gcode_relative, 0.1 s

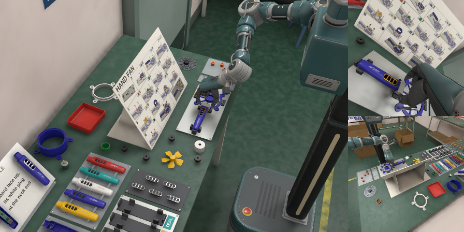R 424 31 806, 1 0 -100, 100 -2 1, 29, tips 15 17 125, 15 77 126, 6 43 74, -10 40 65, -22 40 59. Base. Camera 194 1232 1963, 20 -67 -72, -94 -34 5

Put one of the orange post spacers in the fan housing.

G91 G1 X0.2 Y-0.2 Z13.2 A0.0 B0.0 C0.0 S28.9
M100 (ring) 0.0 -0.3 0.9
